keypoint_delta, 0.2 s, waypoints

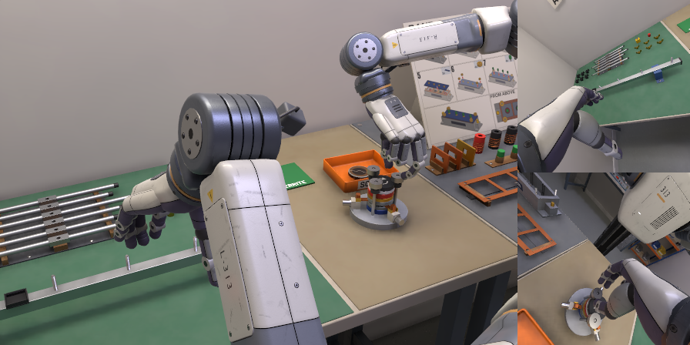R 261 555 973, 0 100 0, 63 0 -77, 29, tips 15 24 124, 24 69 125, 6 68 125, -10 40 66, -21 39 60. L -91 424 544, 0 100 0, 72 0 -70, 96, tips 15 12 123, 21 -106 124, 4 -106 125, -13 -107 122, -28 -104 102. Base. Camera 665, 0 50 86, 100 1 0

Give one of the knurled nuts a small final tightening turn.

R500515499498500503503500496t500499500i500500500m499500500r500500500l499500500 L500500500 B500500500
